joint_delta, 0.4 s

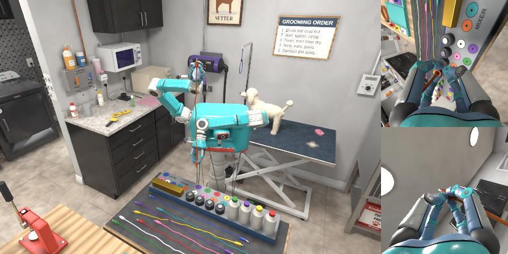R joints 146 63 -96 103 6 -65 -27, 451 -140 1678, 69 7 72, 43 76 -49, 2, tips 0 -1 121, 14 0 123, 0 15 123, -6 0 125. L joints 121 13 -85 82 -98 74 -47, 459 -137 1134, 59 -12 -80, -69 -58 -43, 4, tips 0 2 122, 12 0 121, 0 -16 122, -6 0 122. Torso joints 468. Base. Camera 1474 -57 1923, -87 -10 -48, -11 99 -1

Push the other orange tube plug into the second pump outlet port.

R516546519578688459480498t500523482i468503474m497466473r538500464 L485520498517500488476496t500470471i465495469m496542456r539500454 B500500500
